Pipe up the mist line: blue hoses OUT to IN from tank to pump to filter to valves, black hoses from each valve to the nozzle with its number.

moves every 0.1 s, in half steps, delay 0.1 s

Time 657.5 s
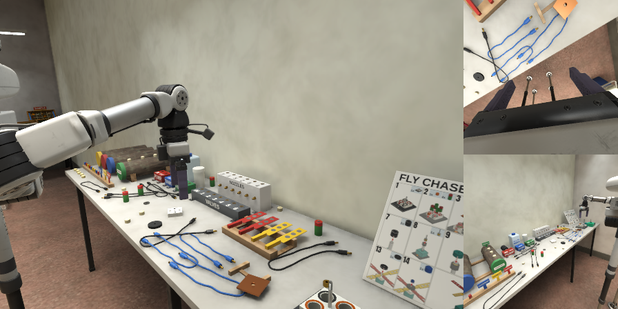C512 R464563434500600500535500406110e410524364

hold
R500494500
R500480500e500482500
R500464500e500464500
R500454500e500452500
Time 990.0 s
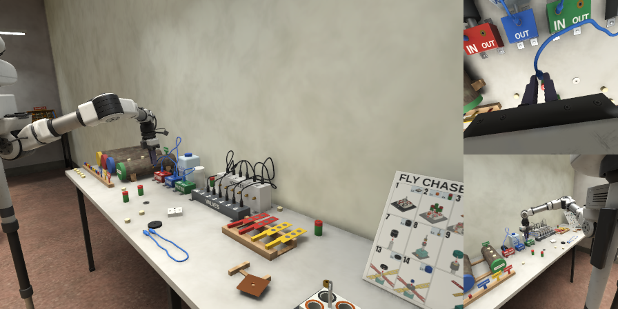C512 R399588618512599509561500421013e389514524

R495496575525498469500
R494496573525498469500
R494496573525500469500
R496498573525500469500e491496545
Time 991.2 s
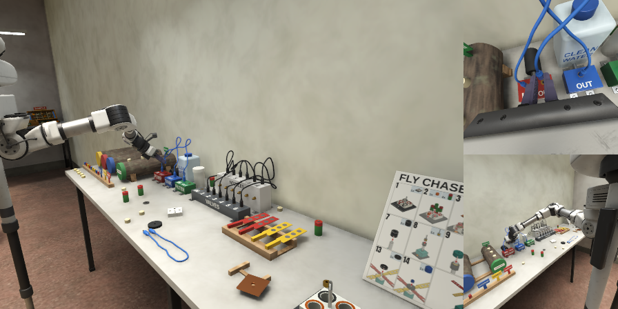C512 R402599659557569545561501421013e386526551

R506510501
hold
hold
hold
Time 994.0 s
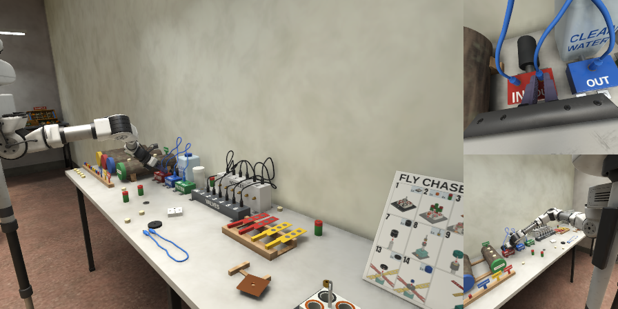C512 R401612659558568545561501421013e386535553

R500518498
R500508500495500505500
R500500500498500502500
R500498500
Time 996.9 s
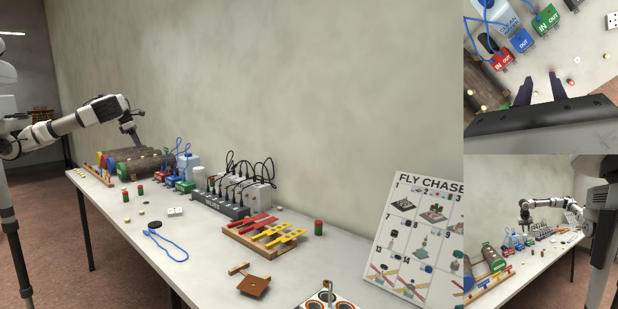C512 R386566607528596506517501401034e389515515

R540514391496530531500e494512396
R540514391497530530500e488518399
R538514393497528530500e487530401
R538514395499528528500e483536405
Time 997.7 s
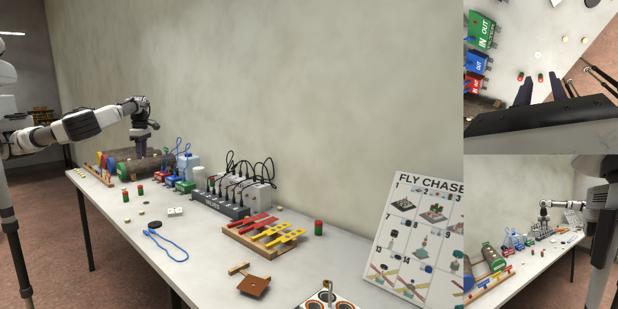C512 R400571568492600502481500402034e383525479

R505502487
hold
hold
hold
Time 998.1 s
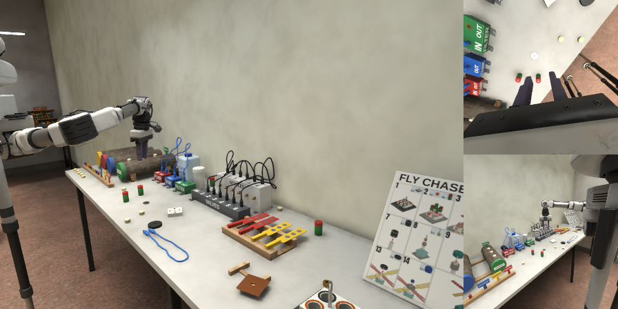C512 R400571566490599502480500402034e383525478

R508502481501506506500
R515506456503512512500
R526508429506520517500
R530510414507524521500e467526437
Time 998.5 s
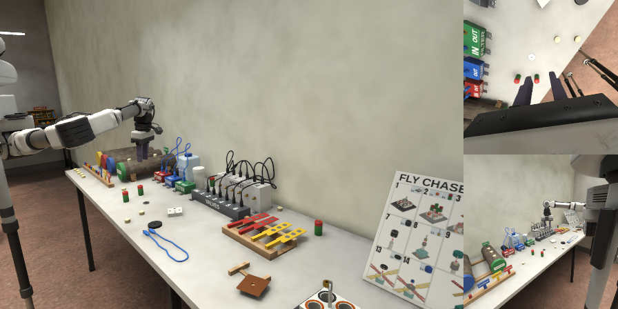C512 R403572559484599505473500404034e380529472

R533512406507526525500e463524438
R533512406509524525500
R533512406511524525500e462528446
R533512406511524523500e462504454
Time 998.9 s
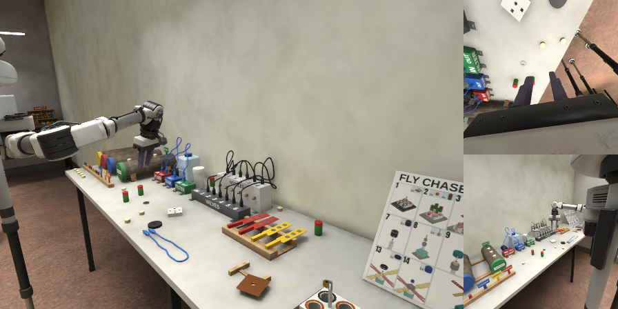C512 R410574540469594516456500410034e373534460

R533512406511526523500e463500458
R533510406512526521500e468514463
R533512406514524520500e474520471
R533516406514524520500e473500475
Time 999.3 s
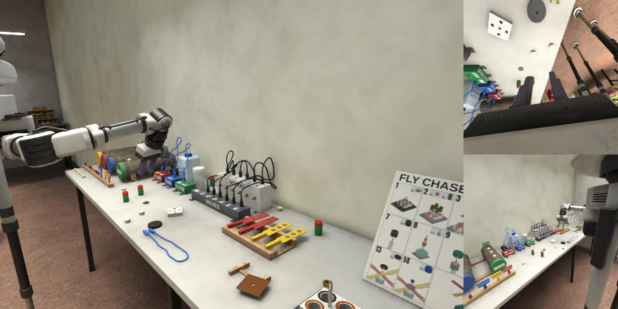C512 R416576521459586530441500419034e366536453

R532520408514524518500e482502482
R532524408514522516500e488518487
R530538414514518515500e493534493
R529552420511516511500
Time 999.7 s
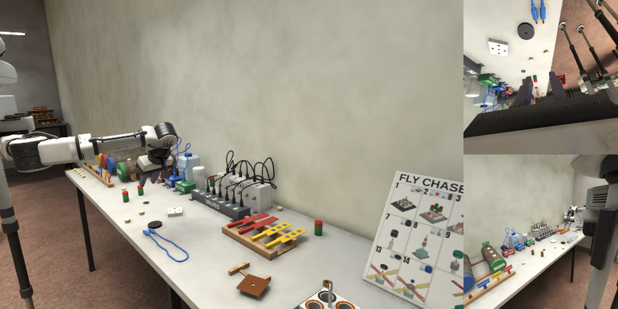C512 R423581502454576546429500429034e363539450

R524570429507512509500
R521578439507510507500
R515584454505508505500
R512582464e508536513
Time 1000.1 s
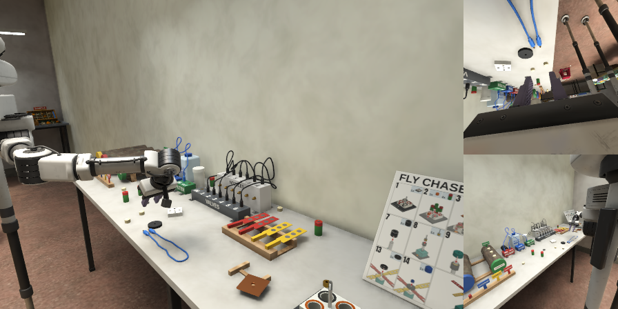C512 R427596489454571554424500435034e364549451

R507568477e510526513
R506548485e509516511
R503526494
R502510498500500500500
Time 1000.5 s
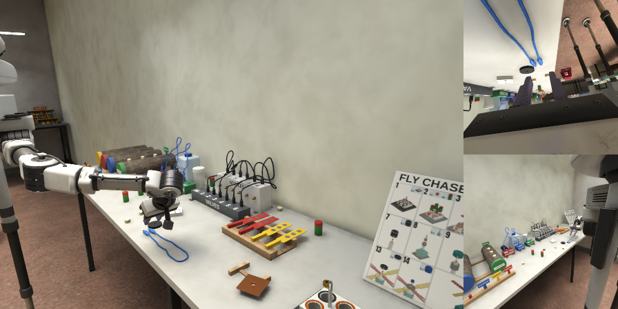C512 R429607486454571554424500435034e366553454

hold
R500500500
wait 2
R487514514500500500490
R475530525
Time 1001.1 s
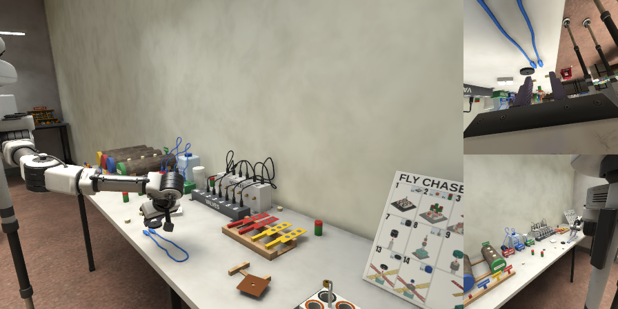C512 R429607486454571554424500435034e365554453

R465546532500498500500
R467552532500496500500
R477552525
R487544512
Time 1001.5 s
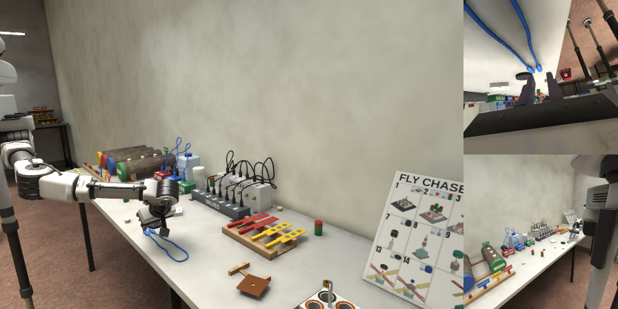C512 R422616492453571553425500434024e361560451

R496532502
R500522502e502504504
R507510507
R509502511
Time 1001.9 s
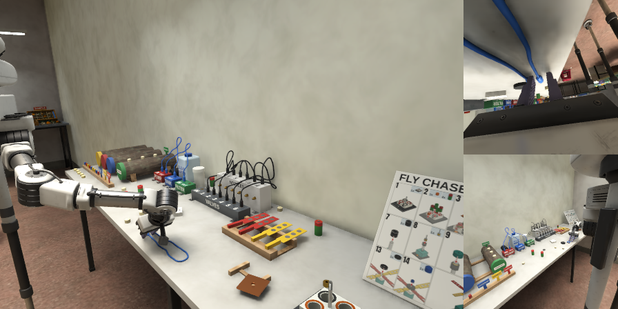C512 R421622493453571553425500434024e361562452

R501500512
R489500511
R481502512
R480502514500500500476
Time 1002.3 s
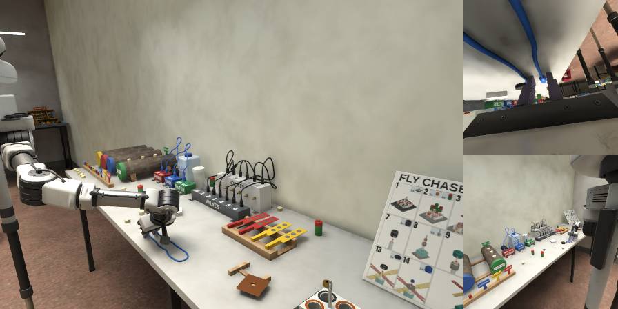C512 R421622496453571553425500434024e360562451

R485502512
R495502507
hold
hold
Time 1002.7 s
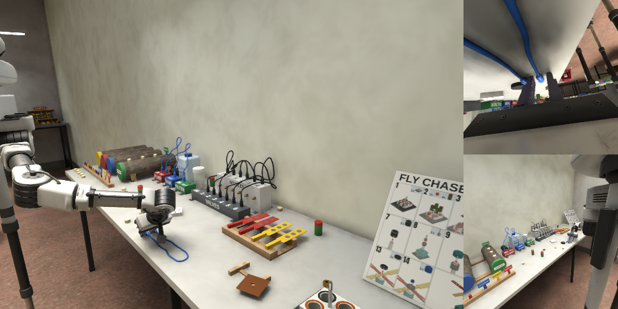C512 R419623498453571553425500434016e359563450

hold
hold
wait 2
R500482500
R500458498
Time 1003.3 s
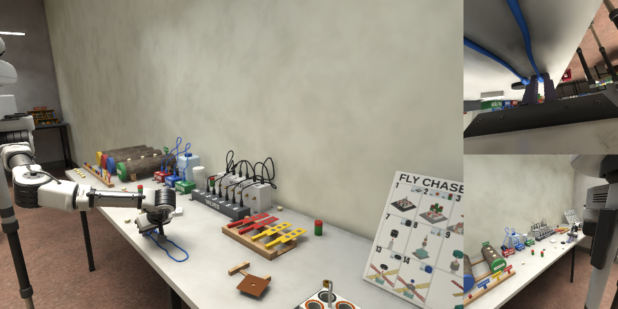C512 R419622498453570553425500434013e359563450

R500426498498500498500e496456484
R498406498498496496500
R498394496491490491500
R497394494486484485500
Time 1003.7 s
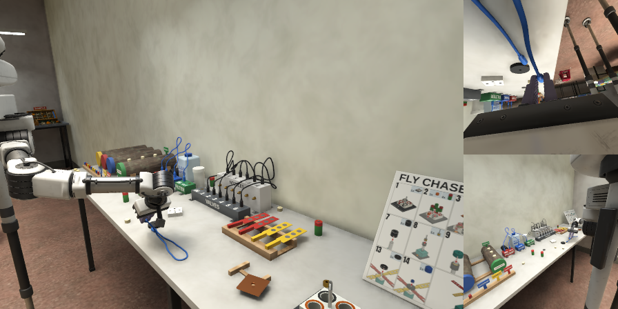C512 R418605497454574550427500432013e358553447

R495402495480480480500e492422487
R495414495479478476500e491422489
R495426493479476476500e491432493
R495432491481474476500e489434495
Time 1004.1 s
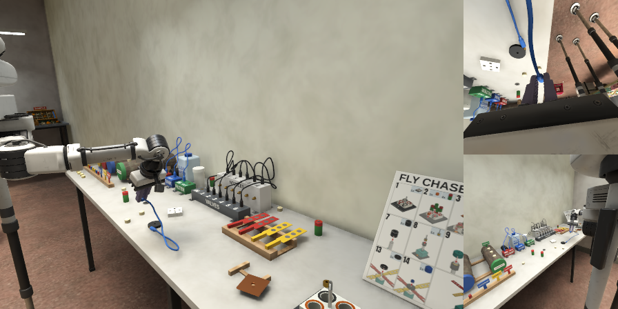C512 R417587496460586532438500422013e356538444

R495438491483472476500e484418498
R495436491485472476500e478414499
R493436491485472476500e475432497
R493438489487472473500e469448492
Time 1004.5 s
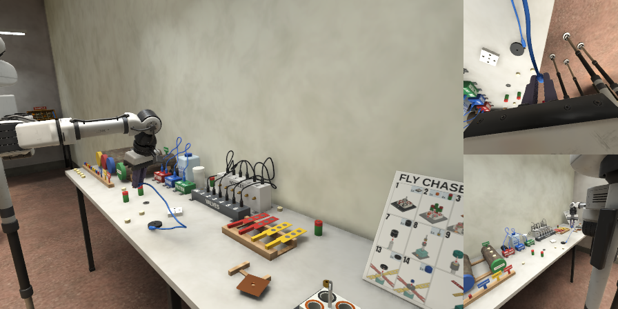C512 R416574494472595514454500411013e352523444

R493438489489472473500
R493438489491472473500
R491438491491472473500
R493438489491474471500
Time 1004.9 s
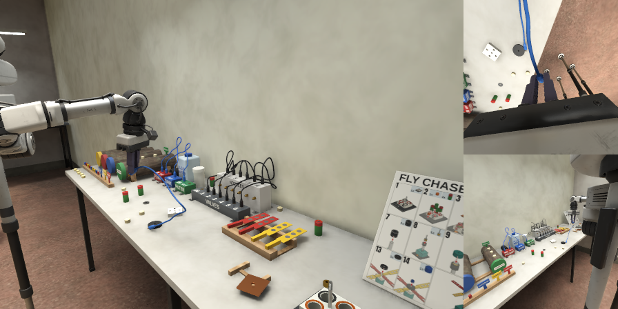C512 R415561492489599503473500404013e345515442

R493436491493474471500e454472487
R495436493497472470500e452476487
R495436493497472472500
R495438493499472472500
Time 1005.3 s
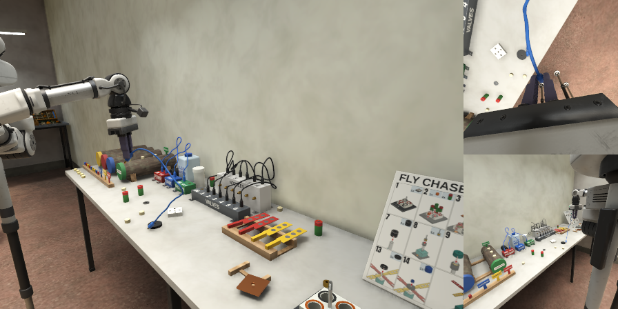C512 R413549490510600499492500400013e336510439

R495438495499472470500
R497438494501474470500
R498436496503474470500e460510483
R498438496505472471500e462516482
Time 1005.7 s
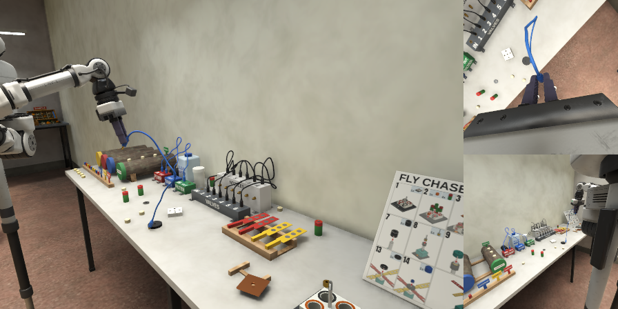C512 R413536489530595503511500401013e328512436

R498438498505472471500e468522484
R500438498507472471500e474528485
R502436500509472471500
R500436502511472473500
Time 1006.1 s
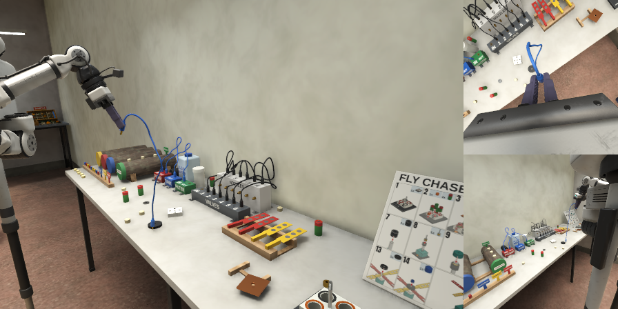C512 R412523489547587515530500405013e322517432

R499436512511472473500
R497440523511470475500e515542494
R493450543512468479500
R489464562510466483500
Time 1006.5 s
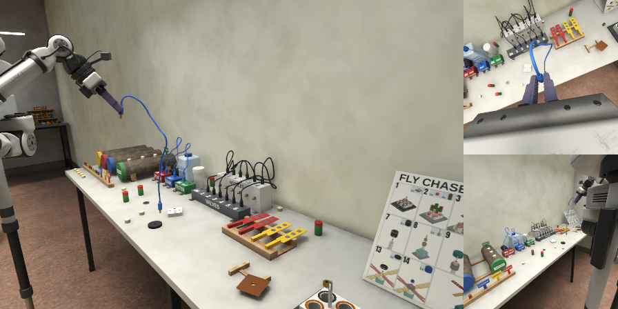C512 R411511493556576532550500413013e324525431

R485482578509464487500
R484498586507462491500e541524509
R483506593504460498500e550516514
R481508597502458500500e559508521
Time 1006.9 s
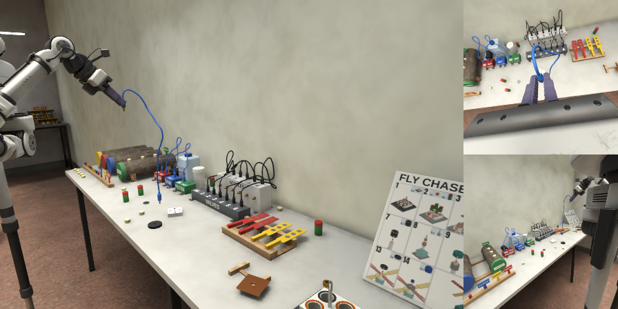C512 R408509510550571550570500429013e333529433

R480506605500460500500e563502525
R479508611500466500500e562492529
R479506613500474500500e558482532
R478506607502482500500e552482532
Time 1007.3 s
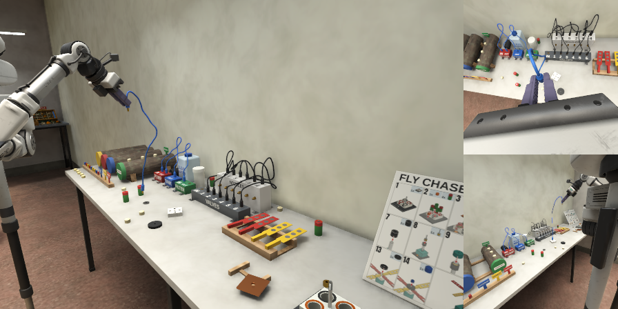C512 R404511532537571560585500448013e345528439

R482504587e542480529
R487504564e527480521
R494502535
hold
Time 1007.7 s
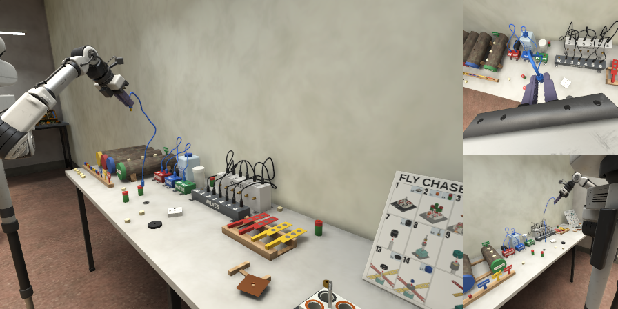C512 R401512546534571562587500451013e351524443

hold
hold
hold
hold
